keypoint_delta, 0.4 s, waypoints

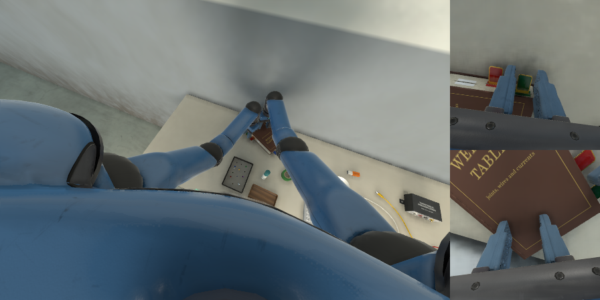R 235 769 526, 0 100 0, -99 0 -14, 39. L 136 786 480, 0 100 0, -62 0 78, 27. Base. Camera 816, 0 90 43, 100 0 0

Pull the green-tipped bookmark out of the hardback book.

R499511498504501501495500499 L501501502506500492493500508 B500500500
